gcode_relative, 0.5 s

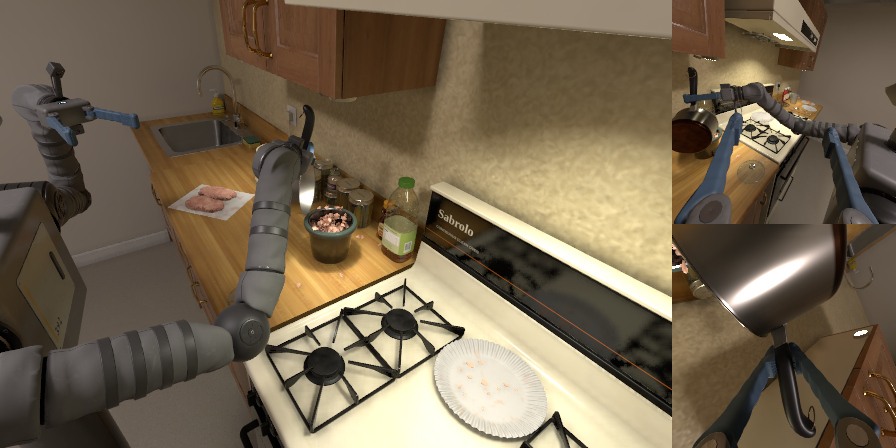R 673 249 348, 55 81 -20, -76 58 30, 11. L 224 265 447, 58 -81 -7, -81 -58 2, 124. Camera 355 -624 704, 36 75 -55, 91 -42 2

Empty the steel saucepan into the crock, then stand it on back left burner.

T1 G91 G1 X-1.7 Y1.5 Z-0.1 A-0.6 B-0.6 C0.0 S0.3
